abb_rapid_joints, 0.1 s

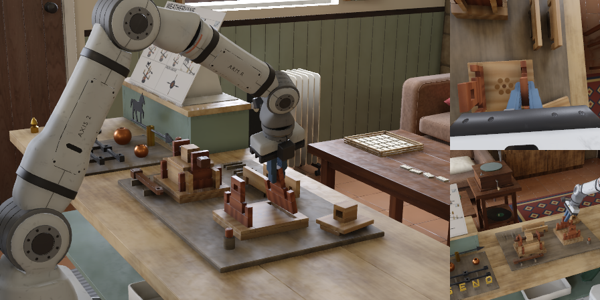R joints -5 24 99 26 46 -103, 632 122 119, 20 34 -92, 98 -1 21, 12. Torso joints 330. Camera -200 -1223 646, 44 85 -29, 89 -46 0
MoveAbsJ [-5.1,23.7,98.7,25.8,46.5,-102.8], vmax, fine, tool0;
g_MoveTo 11.6;
Set_torso [329.5];

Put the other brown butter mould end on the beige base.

MoveAbsJ [-5.1,23.7,98.9,25.9,46.2,-102.9], vmax, fine, tool0;
g_MoveTo 0.4;
